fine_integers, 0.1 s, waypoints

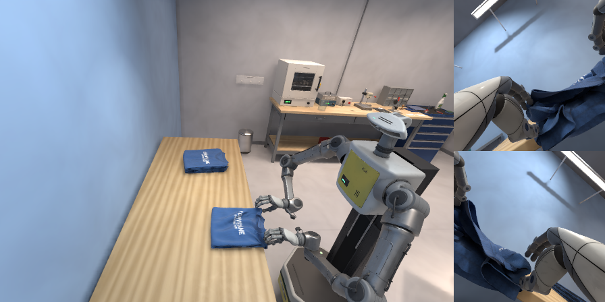R 543 -115 41, 85 0 -53, 53 0 85, 40, tips 14 23 134, 25 79 135, 6 79 135, -11 79 131. L 542 107 40, 85 1 -53, -53 0 -85, 42, tips 14 -24 134, 24 -83 135, 6 -80 136, -11 -79 132. Base. Camera 866 780 963, -9 -86 -50, -100 6 7
54316,-11482,4097,16051,16108,8885,3989,1403,2278,13382,2468,7903,13543,647,7870,13507,-1132,7914,13146,54229,10688,3986,-16109,16022,-8857,4179,1414,-2382,13446,2437,-8324,13500,610,-8038,13563,-1137,-7879,13166,0,0,0

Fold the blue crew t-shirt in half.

54088,-11518,4009,16095,16136,8864,3971,1423,2205,13369,2431,7954,13543,649,7944,13509,-1126,7855,13122,54019,10715,3902,-16168,16064,-8837,2781,1520,-3467,13239,2438,-7781,13498,619,-7717,13453,-1137,-7680,13166,-36,3,-2
